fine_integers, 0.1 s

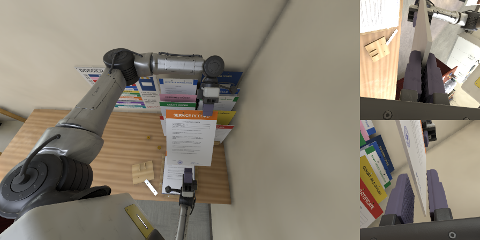R 272 45 303, 55 45 71, -55 -45 71, 20. L 480 134 521, -53 -43 -73, -57 -46 68, 4. Base. Head 42 62. Camera 208 43 949, 35 31 -88, 67 -74 0
27224,4503,30339,4174,8772,21172,1957,47984,13358,52139,21990,-10423,-4075,377,0,0,0,7317,10813

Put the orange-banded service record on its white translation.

27225,4504,30338,4164,8758,21174,1957,47696,12824,51411,21706,-10260,-4259,0,-10,-14,1,7311,10814
